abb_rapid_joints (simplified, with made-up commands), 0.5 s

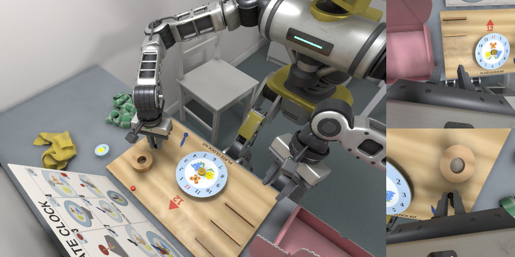R joints 65 45 -74 94 -108 89 17, 465 -221 760, 0 0 -100, 50 -86 0, 14. L joints 80 49 -77 130 -108 91 65, 390 144 880, 30 -7 -95, -23 -97 0, 35. Torso joints 318. Base. Camera 693 193 1387, -44 -46 -77, -72 70 -1
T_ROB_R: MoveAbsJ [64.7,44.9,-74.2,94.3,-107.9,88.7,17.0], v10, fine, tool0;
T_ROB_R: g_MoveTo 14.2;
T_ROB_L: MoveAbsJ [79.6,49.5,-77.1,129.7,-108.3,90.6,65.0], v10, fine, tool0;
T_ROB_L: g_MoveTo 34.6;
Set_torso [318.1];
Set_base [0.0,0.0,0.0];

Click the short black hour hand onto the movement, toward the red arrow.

T_ROB_R: MoveAbsJ [66.9,42.8,-75.8,96.2,-107.0,89.8,-0.9], v60, fine, tool0;
T_ROB_R: g_MoveTo 0.0;
Set_base [-0.2,0.0,0.0];
